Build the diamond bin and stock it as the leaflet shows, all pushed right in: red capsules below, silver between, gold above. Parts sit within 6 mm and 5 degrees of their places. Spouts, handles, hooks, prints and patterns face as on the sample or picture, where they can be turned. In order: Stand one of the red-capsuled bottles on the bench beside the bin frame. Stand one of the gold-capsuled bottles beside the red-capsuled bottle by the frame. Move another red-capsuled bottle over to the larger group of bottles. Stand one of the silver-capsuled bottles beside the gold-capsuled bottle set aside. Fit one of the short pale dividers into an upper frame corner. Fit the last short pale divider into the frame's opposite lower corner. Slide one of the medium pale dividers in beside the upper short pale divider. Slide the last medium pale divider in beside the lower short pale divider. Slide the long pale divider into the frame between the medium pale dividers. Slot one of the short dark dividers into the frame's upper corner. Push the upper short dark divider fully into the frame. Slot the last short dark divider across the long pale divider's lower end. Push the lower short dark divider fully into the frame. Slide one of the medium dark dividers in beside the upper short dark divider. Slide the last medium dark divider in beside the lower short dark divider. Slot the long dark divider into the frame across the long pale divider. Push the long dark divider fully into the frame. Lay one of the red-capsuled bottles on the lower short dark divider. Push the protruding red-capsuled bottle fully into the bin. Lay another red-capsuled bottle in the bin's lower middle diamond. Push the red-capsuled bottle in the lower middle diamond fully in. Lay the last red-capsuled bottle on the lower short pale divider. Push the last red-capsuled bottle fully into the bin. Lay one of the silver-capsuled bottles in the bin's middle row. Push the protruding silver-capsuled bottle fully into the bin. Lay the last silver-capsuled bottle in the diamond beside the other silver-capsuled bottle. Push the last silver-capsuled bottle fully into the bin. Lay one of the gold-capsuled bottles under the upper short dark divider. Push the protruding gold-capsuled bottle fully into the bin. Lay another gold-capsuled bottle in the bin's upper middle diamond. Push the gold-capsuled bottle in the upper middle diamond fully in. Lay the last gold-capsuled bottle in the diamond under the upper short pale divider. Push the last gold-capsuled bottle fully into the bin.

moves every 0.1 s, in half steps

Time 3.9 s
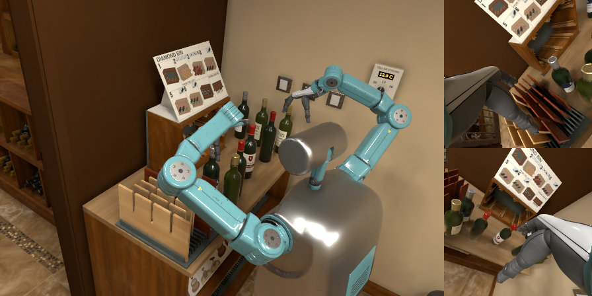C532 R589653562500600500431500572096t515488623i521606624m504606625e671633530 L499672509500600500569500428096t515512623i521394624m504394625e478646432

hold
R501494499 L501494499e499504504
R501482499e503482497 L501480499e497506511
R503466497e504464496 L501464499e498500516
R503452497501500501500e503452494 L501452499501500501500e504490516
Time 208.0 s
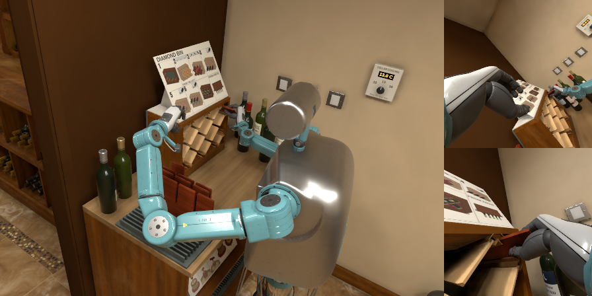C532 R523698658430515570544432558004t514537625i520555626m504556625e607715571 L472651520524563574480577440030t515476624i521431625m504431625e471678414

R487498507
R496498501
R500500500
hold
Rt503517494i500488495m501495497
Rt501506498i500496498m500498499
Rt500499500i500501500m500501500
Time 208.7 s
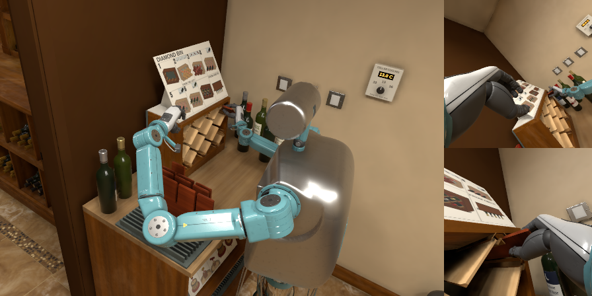C532 R522698658430515570544432558005t515536625i521556626m504557625e605715571 L472651520524563574480577440030t515476624i521431625m504431625e471678414

Rt500499500i499501500
Rt500498500i499502500m500502500
Rt500498500i499502500m500503500
Rt500495500i500507500m500506500
hold
Rt501497499i501505499m500503500
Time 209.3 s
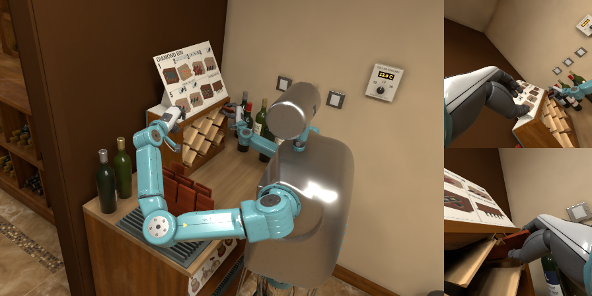C532 R522698658430515570544432558018t514530625i520563626m504563625e605715571 L472651520524563574480577440030t515476624i521431625m504431625e471678414

hold
hold
hold
Ri500499500
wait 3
R503500497
R519500487
R540500475e547498488
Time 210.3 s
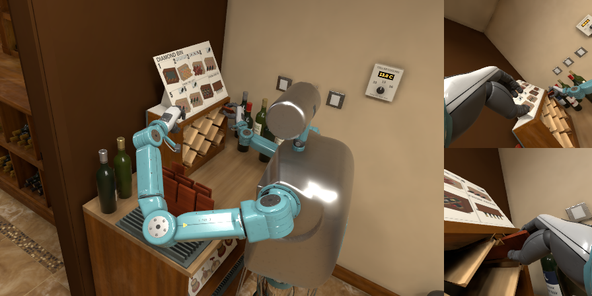C532 R524698657430515570544432558019t515530624i521563625m504564625e607715571 L472651520524563574480577440030t515476624i521431625m504431625e471678414

R557500464
R564500457
R557500461
R544500471
R524500485
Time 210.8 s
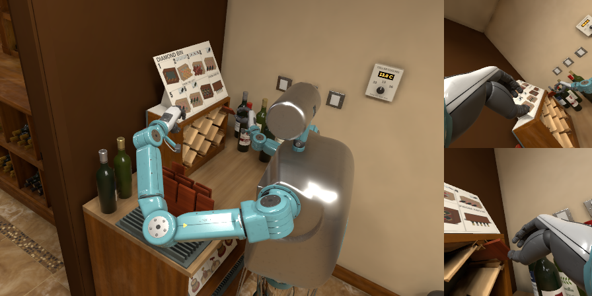C532 R539698648430515570544432558019t515530624i521563625m504564625e623714563 L472651520524563574480577440030t515476624i521431625m504431625e471678414

R507500496
hold
hold
hold
Rt500502500i500498500m500497500
Rt500504500i500496500m500495500
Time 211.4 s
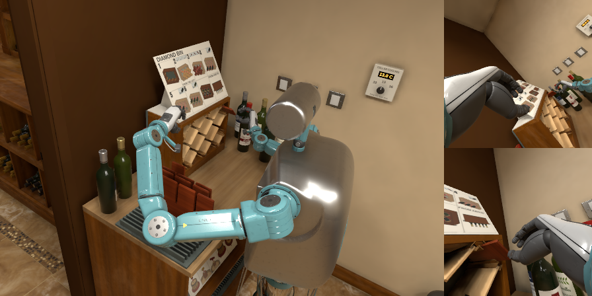C532 R540698647430515570544432558017t515531624i521562625m504562625e624714562 L472651520524563574480577440030t515476624i521431625m504431625e471678414

Ri500496500m500495500
Rt500504500i500496500m500494500
Rt500504500i500495500m500494500
Rm500494500
Rt500504500i500495500m500494499
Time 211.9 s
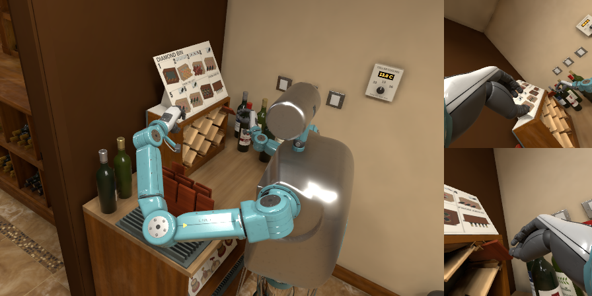C532 R540698647430515570544432558003t515536624i521555625m504554626e624714562 L472651520524563574480577440030t515476624i521431625m504431625e471678414

Rt500504500i500495500
Rt500504500i500495500
Rt500504500
R499500501i500499499m501500500
R491502506t500505498i500495498m501498499
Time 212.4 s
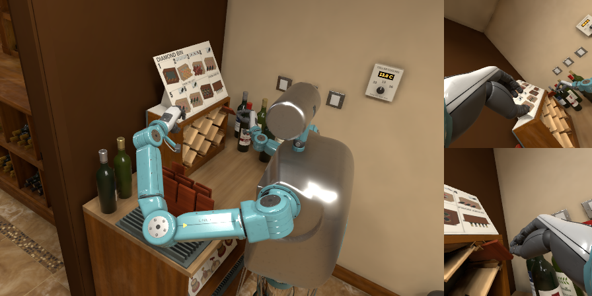C532 R539698647430515570544432558000t515540625i521552626m504550625e623714562 L472651520524563574480577440030t515476624i521431625m504431625e471678414

R481502510t501512496i499491497m501496499
R470502518t501504499i499495499m500498500
R462500524t501502499i499497499m500499500
R457498528t501503499
R456500529i500498499m499500500
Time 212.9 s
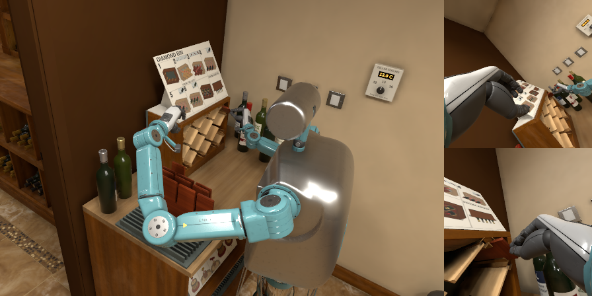C532 R530698653430514570544432558000t515539624i521549625m504549625e615715567 L472651520524563574480577440030t515476624i521431625m504431625e471678414

R459502526m499500500
R463500525
R473500518t501505499
R481500513t501504499m501500500
Ri501501500
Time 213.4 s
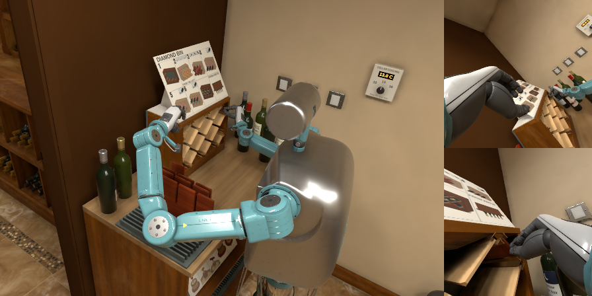C532 R523698658430514570545432558000t514539625i521547625m504549625e605715571 L473651520524563574480577440030t515476624i521431625m504431625e471678414

Rt501508497i500498499m501498499
Rt501507498i500500499m500500499
hold
Rt502508498i500499499 L499502501497500500500t500497500i500503500m500503500
Rt502509497m500499500 L497516511493500504500t500495500i500505500m500505500
L494532523489500511500t500495500i500505500
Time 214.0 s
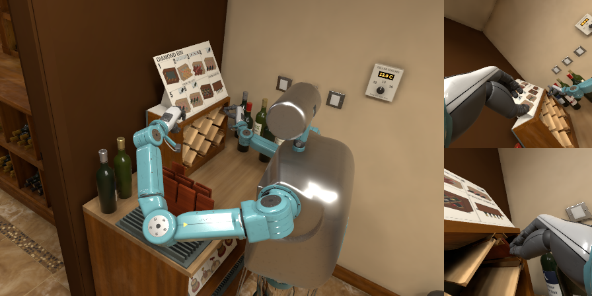C532 R523698658430514570544432558000t514539625i521547624m504549624e605715571 L472652521523565572479576438025t515474624i521433626m504433625e471677415

Rt502508498m500499500 L493550532481500515500t500498500i500502500m500501500
Rt502509498 L491564539477500520500t501492498i500505498m501502499
Ri499498499 L492572544476502524500t501500500i500501500m500501500
Rt502508498 L497578545476502527500t501494499i500505499m500503500
Rt502507498i500500499 L501582544478502527500t501490497i499508498m500504499e504488535
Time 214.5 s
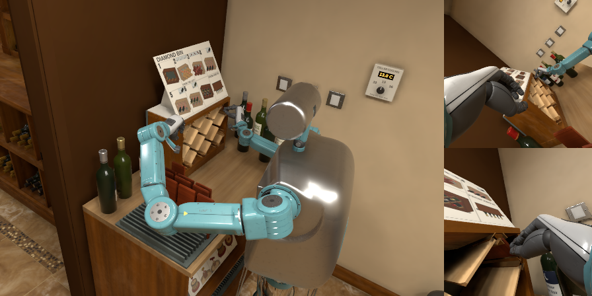C532 R523698658430514570544432558000t513540625i520547624m504549624e605715571 L470670531510582557466556425016t516468624i521438625m504436625e471674424

Rt503514495i500494498m500496499 L505582540480504528500t499502500i500499500m500500501
Rt502506498i500499500m500500501 L508574534480504528500t499505501i500496501m500499500
Ri500501500m500501500 L507562533480504528500
Rt502504499 L504552533480504528500m500499500
Rt502508498i500498499m500499499 L502548534478504529500
